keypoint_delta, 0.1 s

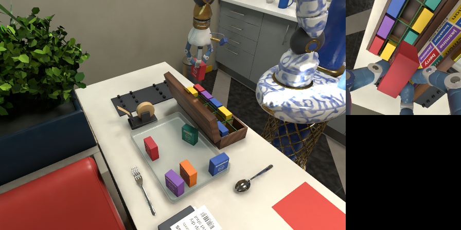R 83 405 780, -4 99 11, -88 2 -47, 25, tips 0 -29 147, 12 12 142, -10 12 142. Base. Camera 674, -3 66 75, 100 4 0

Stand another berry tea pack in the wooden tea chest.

R515546509492498500518499515t500509497i500495499m500495499 B500500500
